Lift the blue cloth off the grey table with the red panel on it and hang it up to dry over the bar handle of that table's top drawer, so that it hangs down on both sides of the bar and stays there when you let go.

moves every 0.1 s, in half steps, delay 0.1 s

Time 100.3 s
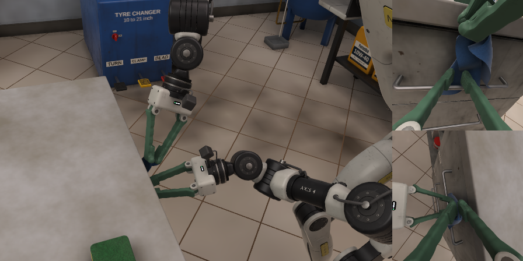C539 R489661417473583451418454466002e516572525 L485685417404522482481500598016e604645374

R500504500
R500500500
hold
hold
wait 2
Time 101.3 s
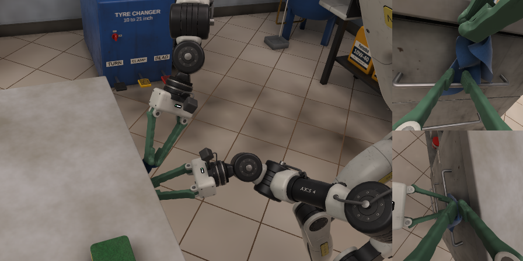C539 R489662417473583451418453466002e516573525 L485686416404523482481500598016e604645375

hold
hold
hold
hold
hold
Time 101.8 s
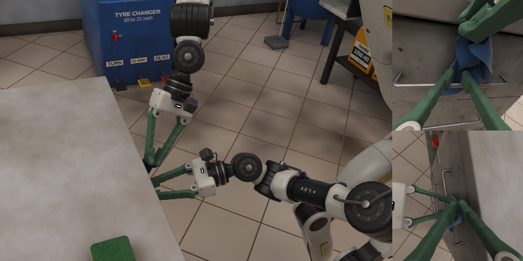C539 R489662417473583451418453466002e516573525 L485686416404523482481500598016e604645375

hold
hold
hold
hold
hold
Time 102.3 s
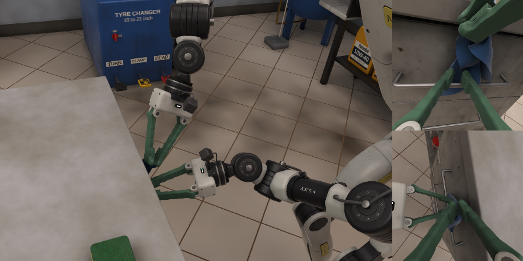C539 R489662417473583451418453466002e516573525 L485686416404523482481500598016e604645375

hold
hold
hold
hold
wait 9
